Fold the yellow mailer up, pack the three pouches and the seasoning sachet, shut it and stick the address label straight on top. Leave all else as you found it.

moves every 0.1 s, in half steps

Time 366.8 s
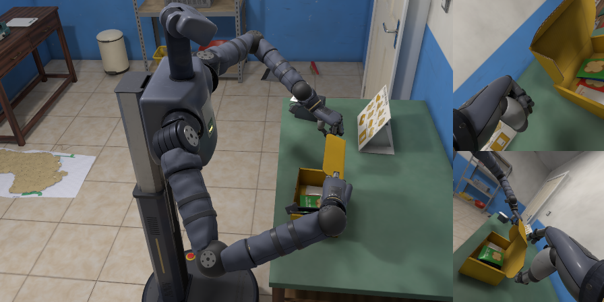C537 R564728488515582556523442578080t515499625i524594626m506594626r490540566l479539559e483728438 L589754596518597486423523560000t521456580i518452624m507456574r490460566l478461560e518690682

R476576440526506491500 L515486505524500532500
R479580445526504491500 L513482505524502532500
R485560462518504493500 L511474504516514522500
R495526487507502497500 L507464504507528508500
R500504502 L505456507502536502500
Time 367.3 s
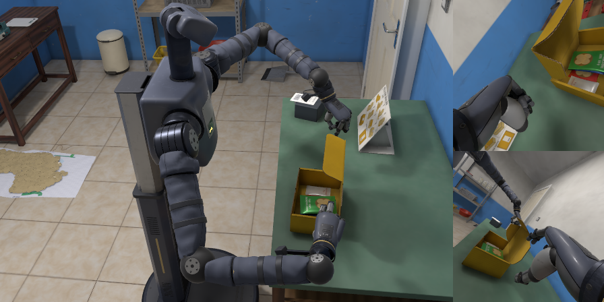C537 R561742478523570567522429567080t515499625i524594626m506594626r490540566l479539559e472736441 L591747598500600500430500572000t521456580i518452624m507456574r490460566l478461560e526680676

R499498504 L503450507500538500500
L502444502500540500500
L500442498500540500500
L499444494500540500500
L496446491500540500500
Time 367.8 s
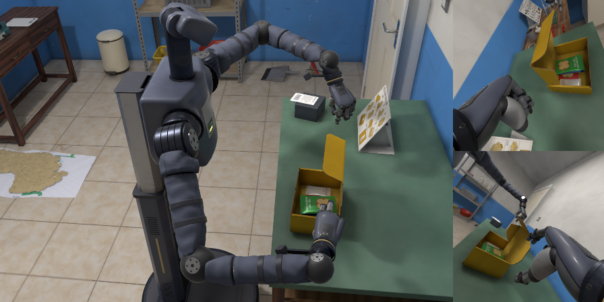C537 R561742478522571567522429567080t515499625i524594626m506594626r490540566l479539559e472736441 L591732598500600500461500592000t521456580i518452624m507456574r490460566l478461560e527678675

L491446484496538499500e515488485
L489446473490536500500e513490486
L485450462486536499500e515498485
R500500500 L483454456484534499500e521502480
L480456449484534499500e523502476
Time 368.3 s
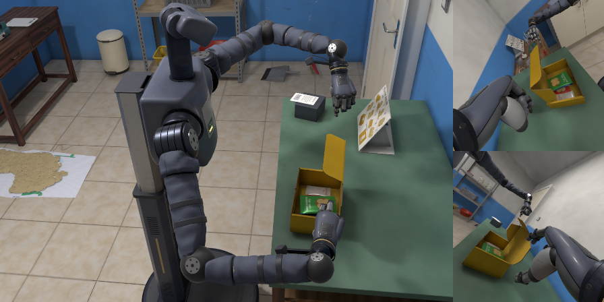C537 R561742478522571567522429567080t515499625i524594626m506594626r490540566l479539559e472736441 L587719588500599489494511599000t521456580i518452624m507456574r490460566l478461560e531676671

L480456449484534499500e524502474
L485470462488524500500
L493488484496510501500
hold
L500500502500500500500
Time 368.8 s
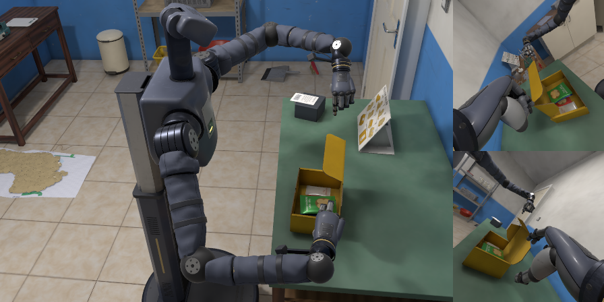C537 R561742478522571567522429567080t515499625i524594626m506594626r490540566l479539559e472737441 L585713581498598483509517598000t521456580i518452624m507456574r490460566l478461560e534676667

hold
Rt509505501i500505499m500502500
Rt537526498i501517495m500512499r500498508l500500503
Rt555553483i502537483m499529497r498513538l499502519
Rt545573464i502537478m498546485r494558552l490529543
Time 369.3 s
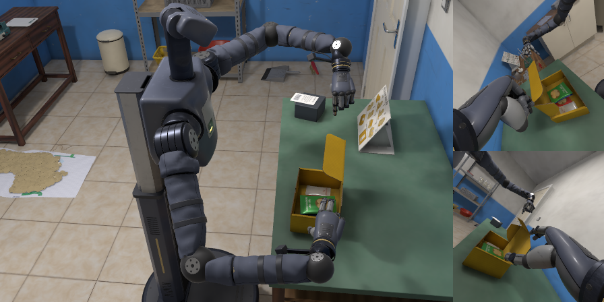C537 R561742478522571567522429567069t565536617i525623615m506617624r489544594l478539573e472737441 L585713581498598483509517598000t521456580i518452624m507456574r490460566l478461560e534676667

Rt507576454i502529478m498540482r493601521l483573530
Rt484554465i501514486l483576505
Rt486525482i500505494m500508493l488548485
Rt492507496i498496504m500499500l496515489
Rt497492507i492474520m499474514r501487509l499499500 L500500500
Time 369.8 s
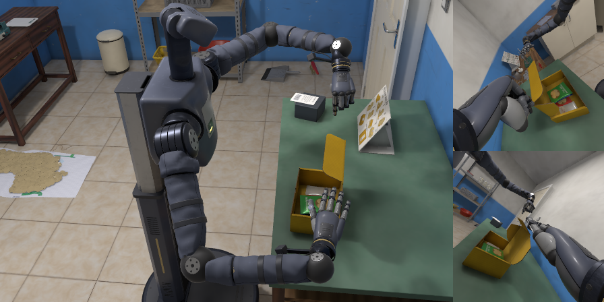C537 R561742478522571567522429567025t560601576i525637604m504646609r483639603l459619590e472737441 L585713581498598483509517598000t521456580i518452624m507456574r490460566l478461560e534676667

Rt491478513i491442527m499423511r503444517l503475513
Rt482464511i494424518m501407478r506409489l513436506
Rt470457500i498441505m503432453r506423455l517427473
Rt473467495m502473458r505462453l512453459
Rt483479494i500491498l507486469
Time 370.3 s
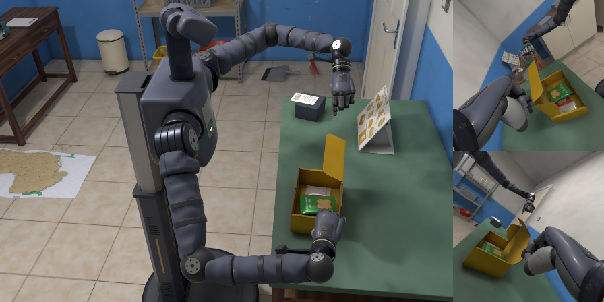C537 R561742478522571567522429567000t528550586i516554626m506544577r490540573l476539568e472737441 L585713581498598483509517598000t521456580i518452624m507456574r490460566l478461560e534676667

Ri500496499r500499493
Rt496497496i500496499r500500495l501500495
Ri501496499r500501496 Lt500500504i499495502m499501502
Rt498499498r500501497 Lt498504522i498478504m499499515r500501508l500501502
Rt499499499l500500499 Lt496524540i500464504m498481539r499497529l500501519
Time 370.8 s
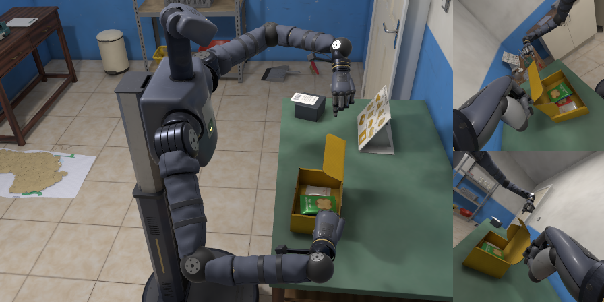C537 R561742478522571567522429567000t521545580i517548625m506543574r490540566l478539560e472737441 L585713581498598483509517598000t520457595i516441627m506457585r490461572l478462562e534676667

Lt495548537i502455500m498456546r498469551l497484542
Lt496550519i504461496m499448532r498442544l494449543
Lt498529503i504476495m500462510r499444522l494439521
Lt499514497m500479500r499464503l496454498
Lm500488500r500484499l500482494
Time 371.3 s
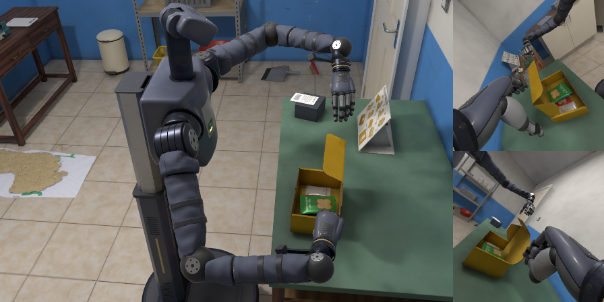C537 R561742478522571567522429567000t521544580i518548625m506543574r490541566l478539560e472737441 L585713581498598483509517598096t515510623i521397625m504398625r488398622l471401605e534676667

Lt500504499m500493500r500493499l501494498
hold
R507512508506500499500 L501502486502502500500t500486502i500506500m500509500r500507500l500506503
R520538521517500495500 L501506457505504503500t500483502i500511500m500512500r500512500l500506503
R532558531526498491500 L502510433509506504500t500485501i500511500m500512500r500511500l500505503
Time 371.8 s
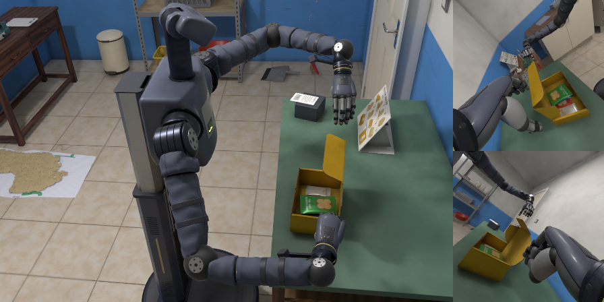C537 R563747481524564573520423561000t521544580i518548625m506543574r490541566l478539560e474740444 L585714576497599485510515598078t515498625i521406626m504404625r488403622l472403606e537676664

R538566534529498490500 L504512423509508504500t500497500i500508500m500511500r500511500l500507503e542488437
R531552529522500492500 L501512425509508504500t500497500m500505500r500504500e538488436
R515524517511502496500 L499510428510508502500t500500499i500499500m499500500r500505500e537488430
L497510428510508502500t500494500i500501500m500499500e534492427
R498500500 L497508426510508502500t500499500m500502500r500501500e530496425
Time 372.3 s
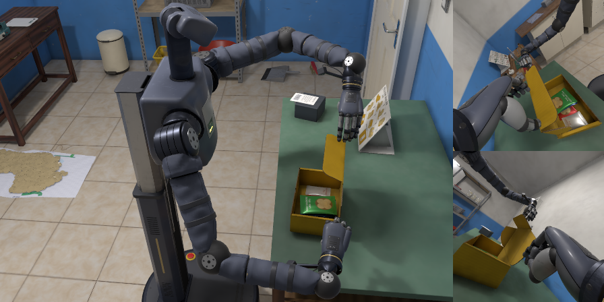C537 R569755487527553581516415550000t521544580i518548625m506543574r490541566l478539560e481746454 L585717556492600495518506598068t515493624i521411626m504410625r488412622l472411609e548673645

L499510424509508504500t500494500i500503500r500501500e527494420
L503512427509508504500t500501500i500501500
L502510441508506502500m500501500
L498504471504502501500
R498498502
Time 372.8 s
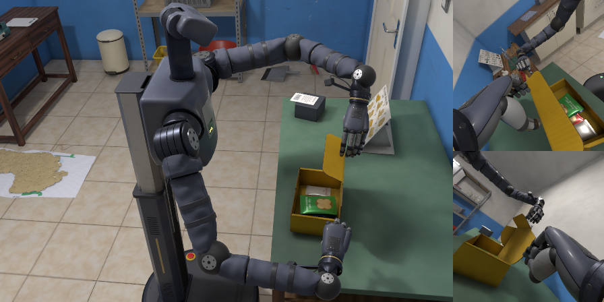C537 R569755486527553581517415550000t521544580i518548625m506543574r490541566l478539560e481746454 L585720542489599503522500597066t515493625i521413626m504412625r488413622l472411609e553673627

L499498504
hold
R517500497 L502508498
R552498496 L505524497
R569498514 L505538497
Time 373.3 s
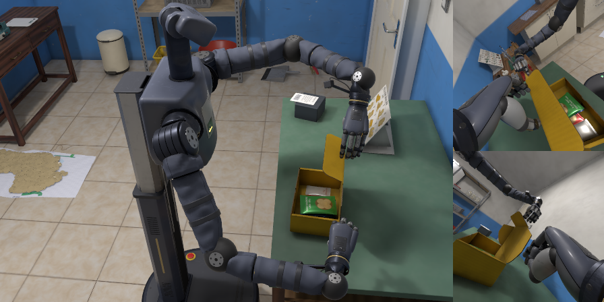C537 R576754486527553581516415550000t521544580i518548625m506543574r490541566l478539560e486745455 L585723541490599502522500597066t515493625i521413626m504412625r488413622l472411609e553674627

R555498548 L506544499
R528500561e516506520 L506540501t500504500i500496500m500497500r500496500l500496499
R506504542 L500528502
R493506515 L496520499
R493504503 L498518498e500502498
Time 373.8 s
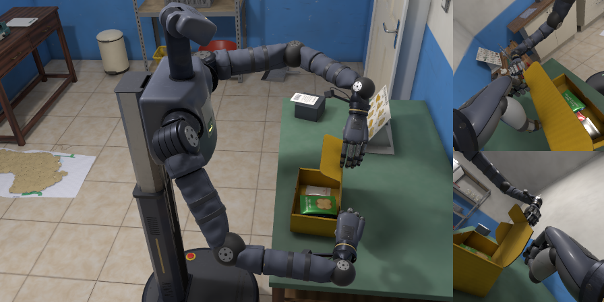C537 R580755496526553581516415550000t521544580i518548625m506543574r490541566l478539560e492745460 L586731541490599502522501597073t515497625i521409626m504410625r488409622l472407608e553679627

L500520500
hold
R502500500
Li499501500
Li499502500
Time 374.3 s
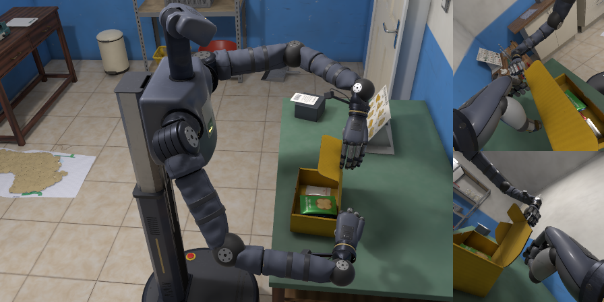C537 R580755496527553581517415550000t521544580i518548625m506543574r490541566l478539560e491746460 L586732541490599501522502597074t515497625i521408625m504409625r488409622l472407608e553679627

hold
Li500502500
R502502498
Li500503500
Li499503500
R502500500
Li499503501
hold
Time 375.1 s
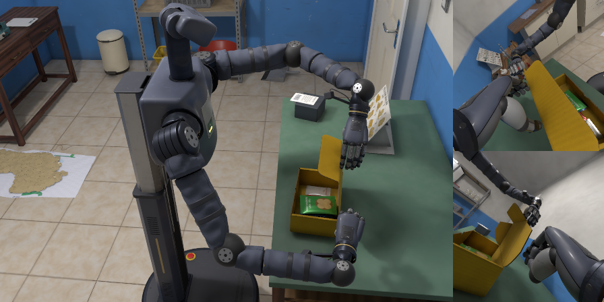C537 R581756496527553581517415550000t521544580i518548625m506543574r490541566l478539560e492745460 L586732541490599501522502597073t515497625i521408625m504409625r488409622l472407608e553679627

R495500503
R487500505 Li499504501
R470504508500508500500
R454506515500518500500
R448506526500526500500
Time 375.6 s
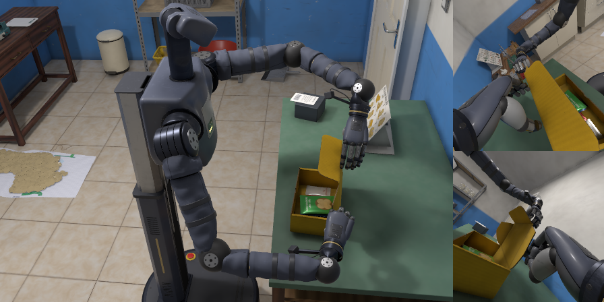C537 R573756499534553578521415549000t521544580i518548625m506543574r490541566l478539560e481750459 L586731541489599500522502597073t515497625i521409626m504409625r488409622l472407608e553679627

R452504535500534500500
R462504545500538500500
R471504553502538500500i499499500e405524533
R482502558502538498500e422520541 Li499503500
R494502558500540498500
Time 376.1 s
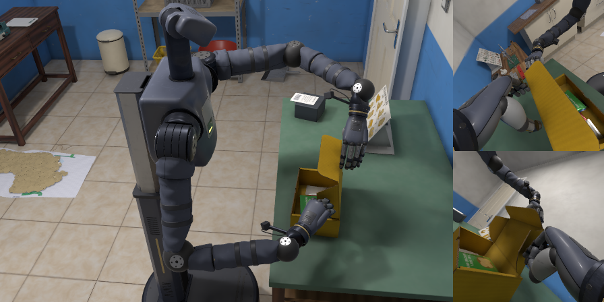C537 R566757511559553561537415539000t521544580i517546624m506543574r490541566l478539560e455757466 L586731541489599501522502597073t515497625i521409626m504409625r488409622l472407608e553679627

R507502557500540500500
R517502555500538500500i499500500
R529500549500538500500 Li500503500
R535498540500538500500i499502501
R543496527502526498500i499504501
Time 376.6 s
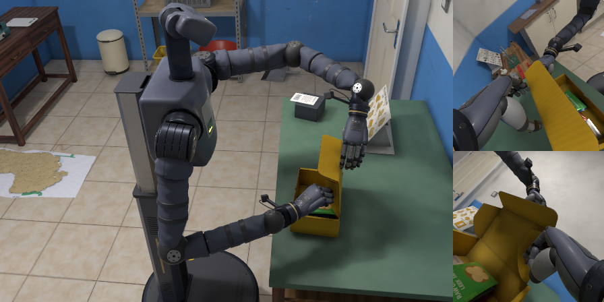C537 R572757522576553537548415524000t521544580i518545624m506543574r490541566l478539560e449760475 L586731541490599501522502597073t515497625i521409625m504409625r488409622l472407608e553679627

R552494517502510498500
R541496509i499504501
R518500504
R484502497i500502501m500501501
R457504491
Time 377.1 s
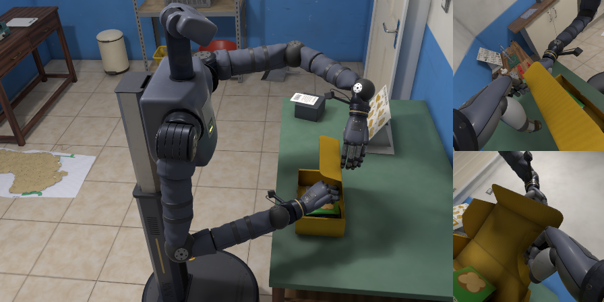C537 R576756523577553536548415522000t521544580i518546624m506543574r490540566l478539560e454762478 L586732541490599501522502598072t515497625i521411625m504409625r488409622l472407608e553679627

R453506482498488502500e464482456 Li501500500
R463506474498476502500e480482459
R474504466500470500500i499502501e491488474 Li501500500
R481502461502468500500 Li500499501
R486502458502468500500
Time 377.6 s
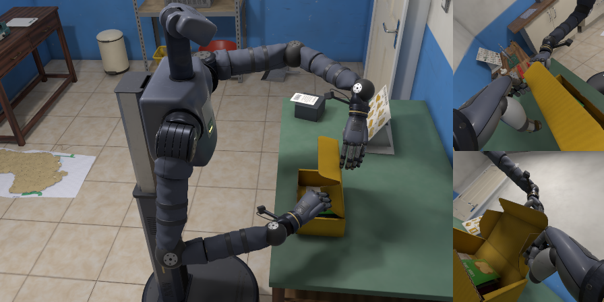C537 R567757515566553553542415533000t521544580i517547624m506544574r490540566l478539560e448758470 L586732542490599501522501597072t515497625i522411626m504409625r488409622l472407608e553679627

R493500454500468500500i500501500 L500508500
R500500453500472500500 Li499499500
R502500453500482500500
R503500468500492500500i500502501 Li499498500
Ri500502501
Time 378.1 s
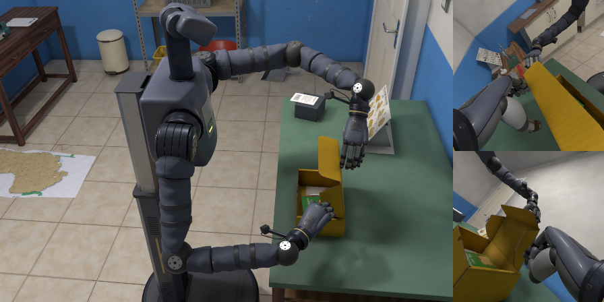C537 R566757505557553563535415540000t521544580i518546624m506544574r490540566l478539560e454755463 L586732542490599501522502597072t515497625i521411626m504409625r488409622l472407608e553679627

R500500498 Li499497499
Li499497499
Lt500501500i499496499m500498500r500499500l500499500
R510482492495494505500 L500496498t500503500i499493500m500496500r500496500l500497499
R521454480485486513500 L500474498t500503500i499492500
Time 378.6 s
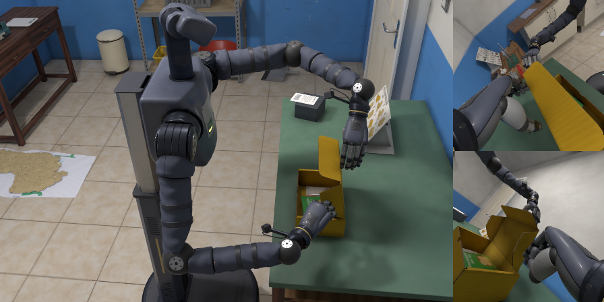C537 R567754504553556563536417543000t521544580i518548624m506544574r490540566l478539560e456754461 L586731542490599502522501597078t515499625i520405625m504407625r488406622l472406607e553679627

R528432473478482518500e563430403 L500454498i500494500
R527426477476480517500 L498446500i501499500
R529424490476490519500 L498456530500492498500i501502500
R532422503475504521500 L501474576498480498500i501503500e479478583
R534420521474512519500 L500486610497472495500e466484613
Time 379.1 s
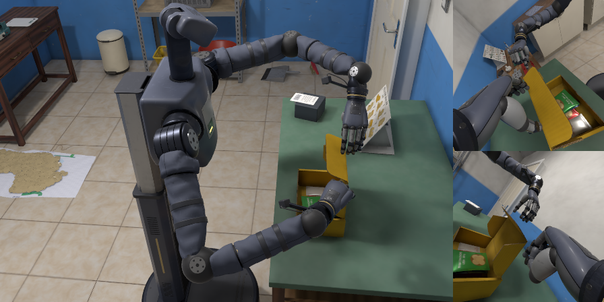C537 R575735500536578551546437563000t521544580i518548625m506544574r490540566l478539560e474734439 L586721551491600501513500599080t515500625i521405625m504406625r488405622l472404607e551673635

R533424536474514517500 L498488618495470495500i500501500e452488621
R532442552478514516500 L499490614495470495500e446494611
R533464568485510511500 L498494608497470495500e443496598
R531484584492506509500 L493508603499470496500
R529498596495506505500 L485526601497468495500
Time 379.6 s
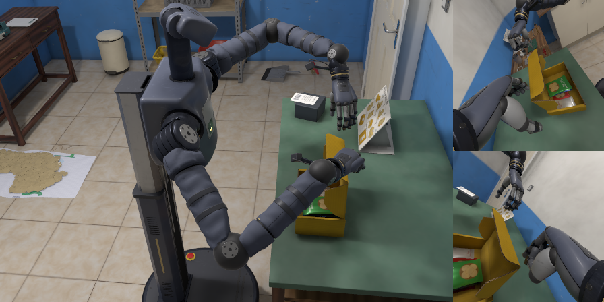C537 R583724518530589535558454567000t521544580i518548625m506544574r490540566l478539560e495724440 L585720581497600496484504599080t515500625i521405625m504406625r488405622l472404607e536672665

R526506599493504505500 L476546595497468495500
R524508601493504505500 L468562585497468495500
R517504573 L464572574497470495500
R508502532 L465578568497470495500e426522552
L472558545498478498500
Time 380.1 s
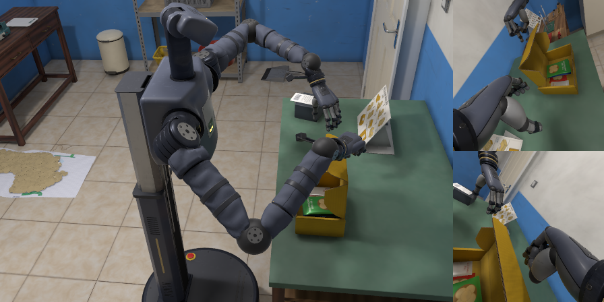C537 R588726536528591531561458567000t521544580i518548625m506544574r490540566l478539560e509726453 L577738603503600492456508590080t515500625i521405625m504406625r488405622l472404607e514679684

L487522516
L498504502
hold
hold
hold
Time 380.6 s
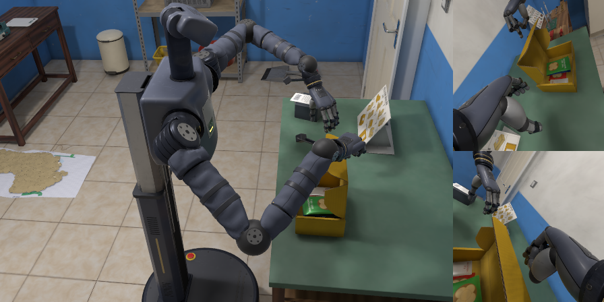C537 R588726536529591531561458567000t521544580i518548625m506544574r490540566l478539560e509726453 L576740604504600492455508589080t515500625i521405625m504406625r488405622l472404607e512679686

R498498500
R496498499 L498498500
L498498502
hold
hold
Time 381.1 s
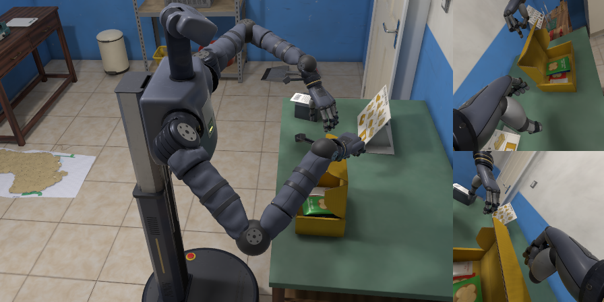C537 R587726536529591531561457567000t521544580i518548625m506544574r490540566l478539560e509726453 L576739604504600492455508589080t515500625i521405625m504406625r488405622l472404607e511679686

hold
R501508504
R504516509
R506520509500502500500
R506520509
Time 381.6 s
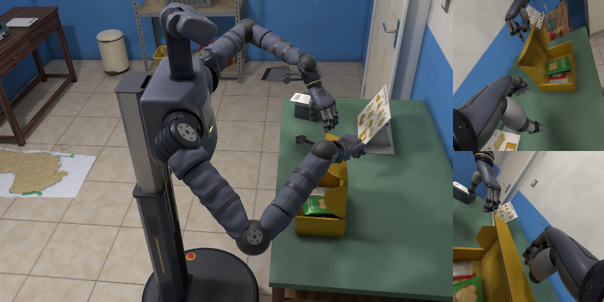C537 R588729537529591531561458567000t521544580i518548625m506544574r490540566l478539560e509727454 L576739604504600492455508589080t515500625i521405625m504406625r488405622l472404607e511679686

R498516508
R491512504
R479508502500496500500
R467506503500492500500
R462506504500492500500
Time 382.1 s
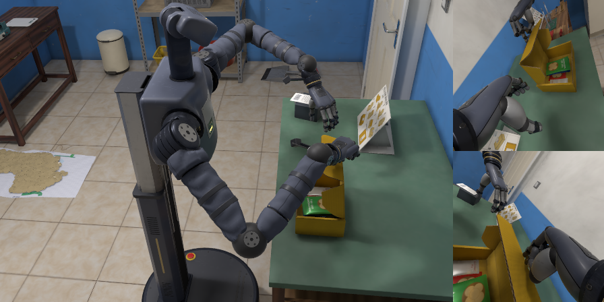C537 R583732538528590532559457569000t521544580i518548625m506544574r490540566l478539560e506729453 L576739604504600492455508589080t515500625i521405625m504406625r488405622l472404607e511679686

R464508505500494502500i499500500
R466510505500492502500
R466510505500492500500i500499500
R466514505500492500500i500498499
R466516505500492500500
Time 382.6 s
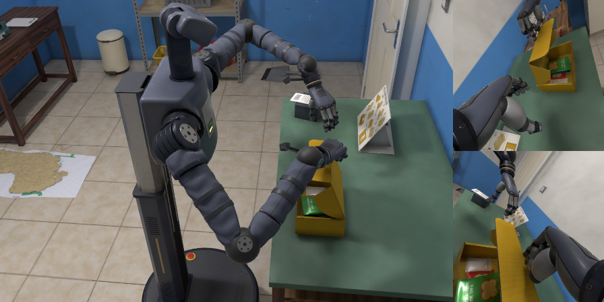C537 R574734540525591534554458573000t521544580i517549625m506544574r490540566l478539560e501731450 L576739604504600492455508589080t515500625i521405625m504406625r488405622l472404607e511679686

R466518505500492500500
R464522505500492500500i500496499
R467524503500490502500
R471526504500490502500
R483518503i500498499
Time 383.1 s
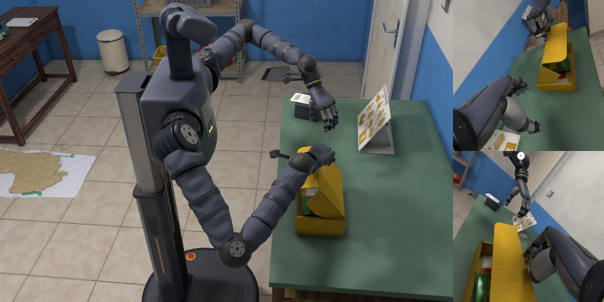C537 R565739541522591536548458577000t521544580i517547624m506544574r490540566l478539560e496732448 L576739604504600492455508589080t515500625i521405625m504406625r488405622l472404607e511679686

R494508501
L500500498
Ri500499500
R500504498i499500500
R490516500500496500500i500499500 L500500500
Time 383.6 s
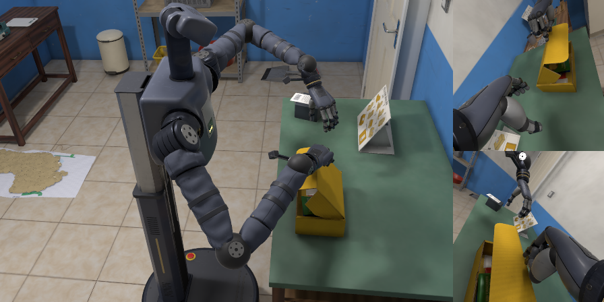C537 R564740541522591536548458577000t521544580i517548625m506544574r490540566l478539560e495732447 L576739604504600492455508589080t515500625i521405625m504406625r488405622l472404607e511679686

R479528502500494500500i500498499
R477536501498492500500
R482542500498492500500
R486544499500494500500i500497499
R485532501i500498500
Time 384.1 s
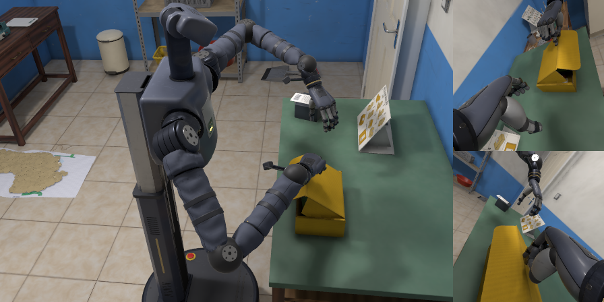C537 R559750542520591537543458580000t521544580i517546624m506544574r490540566l478539560e490734446 L576739604504600492455508589080t515500625i521405625m504406625r488405622l472404607e511679686

R495482493i500497499
R506432481i500501500
R509410465i500501500
R506416450i500501500
R509442428500502500500
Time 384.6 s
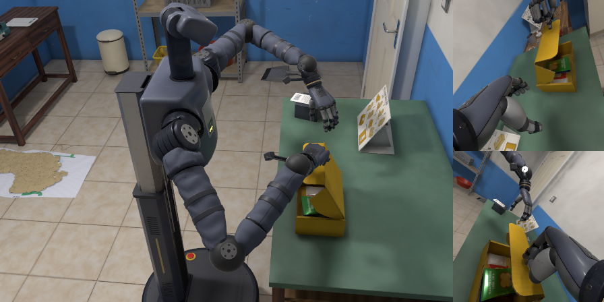C537 R560732533520591537543458580000t521544580i518545623m506544574r490540566l478539560e492727441 L576739604504600492455508589080t515500625i521405625m504406625r488405622l472404607e511679686

R512470413502504498500
R516496405504506499500
R518512404504506499500
R520520404502506498500
R522524404502506498500
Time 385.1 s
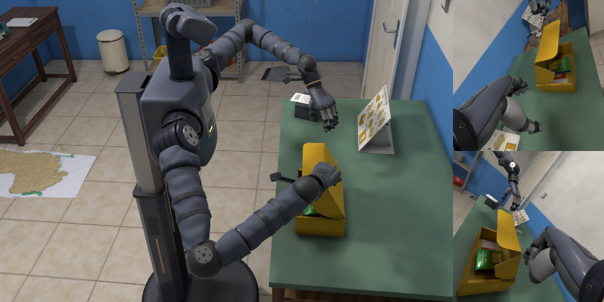C537 R565733507524589539547455576000t521543580i518544623m506544574r490540566l478539560e479720431 L576739604504600492455508589080t515500625i521405625m504406625r488405622l472404607e511679686

R531534412502506498500
R540546427502506498500
R551560453502502498500
R560570478502500498500
R566576495502500498500
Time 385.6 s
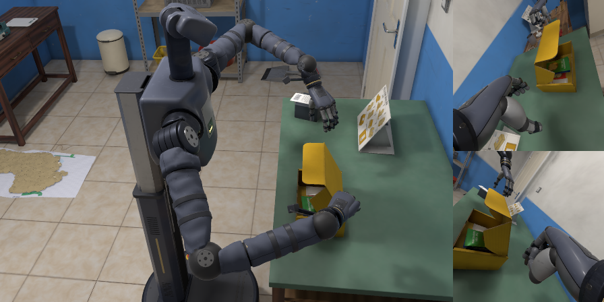C537 R578748493526587541548451573000t521543580i518544623m506544574r490540566l478539560e479726435 L576739604504600493455508589080t515500625i521405625m504406625r488405622l472404607e511679686

R567576502
R566574506500502498500
R560568504501502496500
R536544503
hold
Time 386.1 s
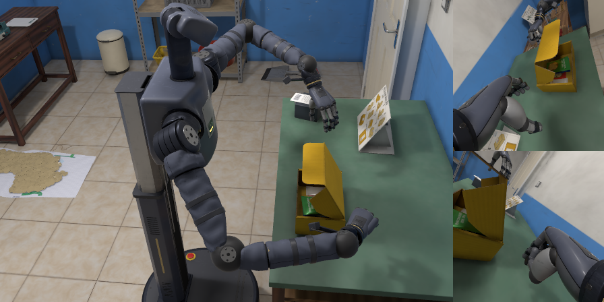C537 R592764494527586542547450572000t521543580i518544623m506544574r490540566l478539560e492735447 L576740604504600493455508589080t515500625i521405625m504406625r488405622l472404607e511679686

hold
R498498500
R501500504500498502500 L499498496t500497500i500505500m500504500r500503500l500504501
R511506537500494508500 L500494471504494503500t500489500i500512500m500512500r500511500l500511502
R517512573499488514500 L501486445509488508500t500489500i500511500r500511500
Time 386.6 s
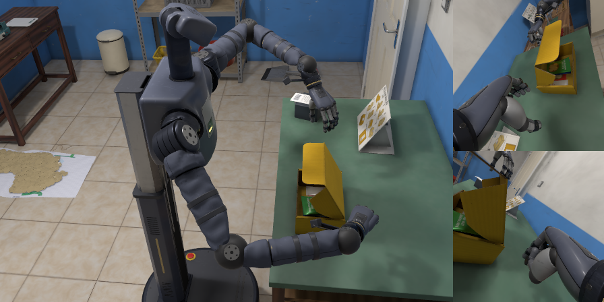C537 R593765500523587543547452574000t521543580i518544623m506544574r490540566l478539560e494735449 L575738600502600494452506588065t515494625i521414625m504414625r488412622l472413609e513679685

R520514590499484516500 L502484433511486508500t500495500i500503500m500501500r500507500l500504501
R520514590499484516500e562492546 L502484433511486508500i500502500m500502500l500501500
R520514590499486516500e563490552 L500482433511486508500t500498500i500503500r500501500
R518514590501486516500e563490562 L498482432511486508500t500489499i500508500m500505499
R518514592501484516500e563486570 L498482432511486508500t500498500i500501500m500501500
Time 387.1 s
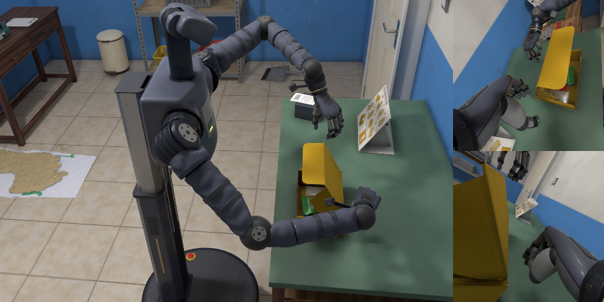C537 R597769525502590544542459581000t521543580i518544623m506544574r490540566l478539560e511733463 L575734582494600505441493581050t515485624i521421625m504418625r488417622l472415609e529672672

R516516589499484516500 L500482433509486508500i500498500
R502526578499488514500 L502482433509486508500e547466432
R487536561500492510500 L500484433511486508500
R485526532499496504500 L498482432511486508500
L498482430511488508500
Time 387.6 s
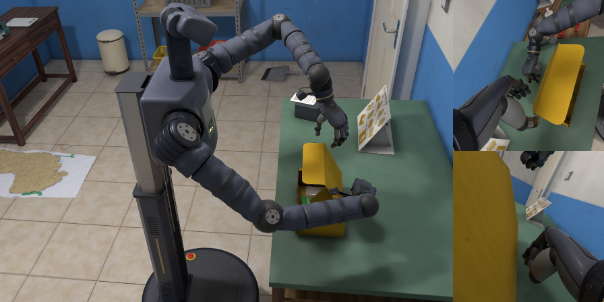C537 R596776540490589543539463585000t521543580i518544623m506544574r490540566l478539560e520732478 L575729564485598512432480571056t515488625i521418625m504418625r488417622l472415609e542664653

L498482432511488508500
L500482433511486508500e525472417
L501484435511486508500
L499486434511486508500
L495494438509486508500
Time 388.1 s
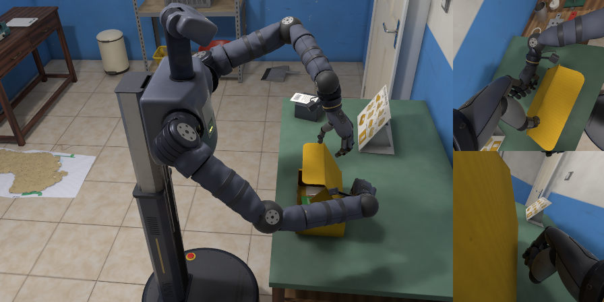C537 R596776540490590543539463585000t521543580i518544623m506544574r490540566l478539560e520732478 L575725546474595520426468559056t515488625i521418625m504418625r488417622l472415609e549658631

L492508449509488508500
L487532475
L484552499e506514493
R495500503 L483554513
R491500504 L485540513498498498500
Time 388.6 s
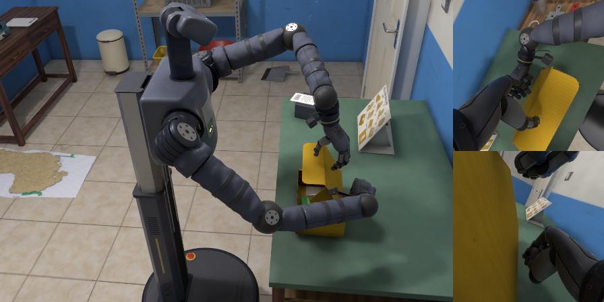C537 R596776541490590543539463585000t521543580i518544623m506544574r490540566l478539560e519732477 L571735542471593521425464555056t515488625i521418625m504418625r488417622l472415609e551661622

R489500502 L484528509494498491500
R492500500 L483518505487498483500
R492500498 L481514504484496478500
R494500501 L480514506484496478500
R494498501 L482516507486498479500
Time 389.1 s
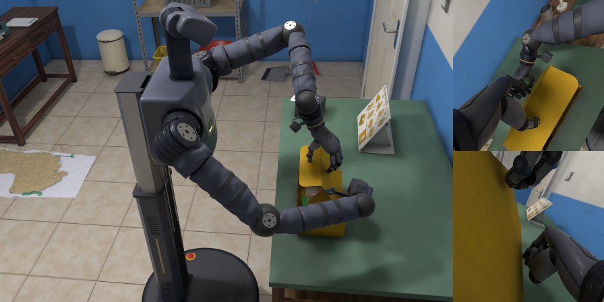C537 R594776541490590543539463585000t521543580i518544623m506544574r490540566l478539560e518734476 L567740543487599509419484556057t515489625i521418625m504418625r488417622l472415609e550661629

R494498501 L485518505486498479500
R494500501 L485520503486498479500e500514518
L485522503486500479500e502522519
R498500502 L485528505485500476500t500498499e504540519
L487536505483500476500e506554522
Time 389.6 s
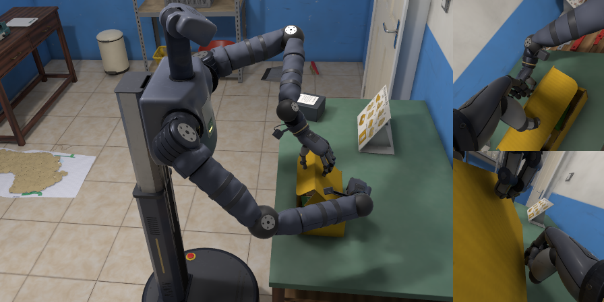C537 R592775541490590543539463585000t521543580i518544623m506544574r490540566l478539560e517734475 L563746544508600495417509556058t515491624i521418625m504418625r488417622l472415609e551667634

R500502500 L489540504484502478500t500497500e505562517
L495540503489502483500t500496500e503556513
L500536502494500489500e503546507
L502530500497500493500t500495500e502530500
L504526499e502520498
